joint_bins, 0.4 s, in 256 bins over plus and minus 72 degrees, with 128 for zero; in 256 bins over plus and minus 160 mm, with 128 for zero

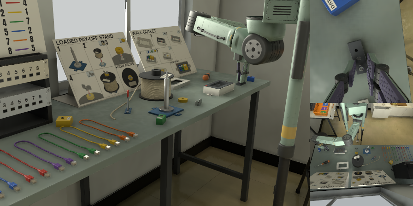R joints 28 100 99 95 80 80 0, 371 -519 34, 0 0 -100, -85 52 0, 20. Torso joints 618. Base. Camera 94 1282 464, 37 -88 -31, -92 -39 1

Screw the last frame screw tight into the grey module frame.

128 128 128 128 128 128 128 0 128 128 128 128
